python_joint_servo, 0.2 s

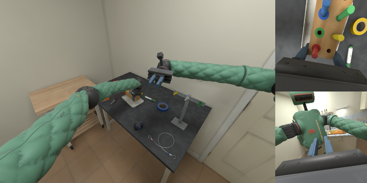R joints 91 56 -92 116 1 87 88, 527 -145 526, -84 54 3, 54 84 1, 21. L joints 80 -4 -104 41 -97 70 -100, 1004 -136 71, 16 8 -98, 50 -86 1, 70. Torso joints 887. Camera 157 -20 762, 81 -12 -58, -15 -99 0
right.servo_j([1.585, 0.971, -1.605, 2.026, 0.021, 1.511, 1.537])
right.gripper.move(0.021)
left.servo_j([1.388, -0.070, -1.820, 0.713, -1.700, 1.217, -1.753])
left.gripper.move(0.070)
torso.move(0.887)

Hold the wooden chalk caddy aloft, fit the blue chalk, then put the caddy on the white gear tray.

left.servo_j([1.386, -0.071, -1.825, 0.712, -1.707, 1.212, -1.749])
left.gripper.move(0.056)
